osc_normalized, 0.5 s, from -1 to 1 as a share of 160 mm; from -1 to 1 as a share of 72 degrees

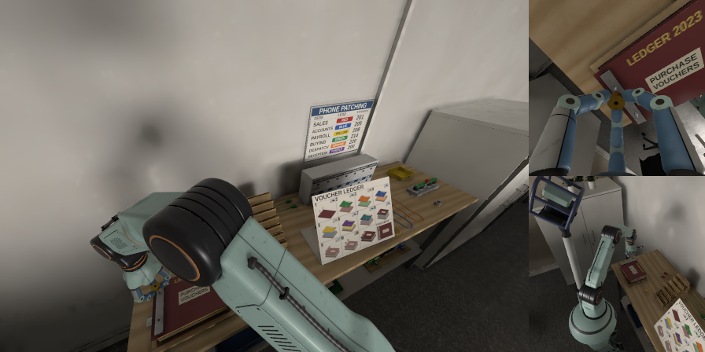R 432 388 122, 1 -1 -100, -90 -44 0, 19, tips 0 -18 146, 15 8 146, -15 9 145. Base. Camera 49 174 738, 75 -33 -57, -40 -91 0

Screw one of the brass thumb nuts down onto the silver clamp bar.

[0.010, 0.004, -0.077, -0.001, -0.005, 0.000, 0.94, 0.000, 0.000, 0.000, 0.000, 0.000, 0.000, 0.000, 0.000, 0.000, 0.000, 0.000, 0.000]
